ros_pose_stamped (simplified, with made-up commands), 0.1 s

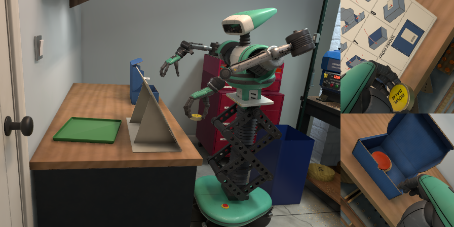R 419 -283 995, 2 -6 -100, 94 35 0, 96, tips 15 -12 123, 21 105 125, 4 106 126, -13 107 122, -28 103 103. L 401 422 933, 4 15 -99, -95 31 1, 46, tips 15 -17 124, 21 -79 125, 4 -78 125, -12 -71 121, -28 -74 109. Base. Camera 728 1634 1303, -16 -95 -28, -99 15 8
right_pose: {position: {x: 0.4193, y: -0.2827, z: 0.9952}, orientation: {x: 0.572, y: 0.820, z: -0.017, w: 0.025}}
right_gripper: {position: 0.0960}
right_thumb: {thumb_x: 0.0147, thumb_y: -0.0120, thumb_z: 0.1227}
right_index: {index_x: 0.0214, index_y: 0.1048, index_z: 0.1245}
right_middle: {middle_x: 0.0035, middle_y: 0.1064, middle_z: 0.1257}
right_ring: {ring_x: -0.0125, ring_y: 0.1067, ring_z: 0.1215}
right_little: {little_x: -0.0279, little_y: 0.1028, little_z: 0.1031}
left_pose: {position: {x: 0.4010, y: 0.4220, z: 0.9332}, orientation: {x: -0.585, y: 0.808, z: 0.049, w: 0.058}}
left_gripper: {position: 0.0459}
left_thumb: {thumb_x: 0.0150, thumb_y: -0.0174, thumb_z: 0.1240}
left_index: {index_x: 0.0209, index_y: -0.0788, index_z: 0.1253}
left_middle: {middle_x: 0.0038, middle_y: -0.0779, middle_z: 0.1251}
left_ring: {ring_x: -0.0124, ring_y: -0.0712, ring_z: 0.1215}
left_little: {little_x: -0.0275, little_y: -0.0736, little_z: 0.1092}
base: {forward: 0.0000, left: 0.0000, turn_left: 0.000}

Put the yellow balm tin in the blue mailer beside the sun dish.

right_pose: {position: {x: 0.4198, y: -0.2816, z: 0.9953}, orientation: {x: 0.572, y: 0.820, z: -0.018, w: 0.025}}
right_gripper: {position: 0.0955}
right_thumb: {thumb_x: 0.0147, thumb_y: -0.0123, thumb_z: 0.1236}
right_index: {index_x: 0.0215, index_y: 0.1061, index_z: 0.1244}
right_ring: {ring_x: -0.0126, ring_y: 0.1065, ring_z: 0.1216}
right_little: {little_x: -0.0284, little_y: 0.1052, little_z: 0.1010}
left_pose: {position: {x: 0.4015, y: 0.4230, z: 0.9325}, orientation: {x: -0.585, y: 0.808, z: 0.049, w: 0.057}}
left_gripper: {position: 0.0314}
left_thumb: {thumb_x: 0.0175, thumb_y: -0.0514, thumb_z: 0.1140}
left_index: {index_x: 0.0201, index_y: -0.0567, index_z: 0.1210}
left_middle: {middle_x: 0.0039, middle_y: -0.0653, middle_z: 0.1221}
left_little: {little_x: -0.0275, little_y: -0.0735, little_z: 0.1092}
base: {forward: 0.0006, left: -0.0420, turn_left: -0.005}
